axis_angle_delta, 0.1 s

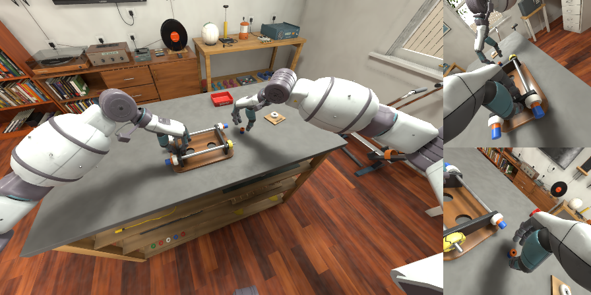R 723 -232 62, 0 -1 -100, 89 46 0, 43, tips 21 26 154, 34 89 154, 9 90 155. L 628 71 61, 0 0 -100, -14 99 0, 7, tips 22 -43 153, 30 -70 155, 6 -71 154. Camera 220 -17 520, 63 -14 -76, -22 -98 0

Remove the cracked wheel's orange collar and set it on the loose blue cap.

right position: -0.8 0.3 1.3; rotation: 0.83 0.43 -0.36 8.4; gripper: 5.8; thumb: 0.0 -0.7 0.0; index: 0.0 0.8 0.0; middle: 0.0 0.8 0.0
left rotation: 0.98 -0.13 -0.16 0.1; gripper: 0.0; thumb: 0.2 -1.4 -0.5; index: -0.1 1.2 -0.4; middle: 0.0 0.4 -0.2
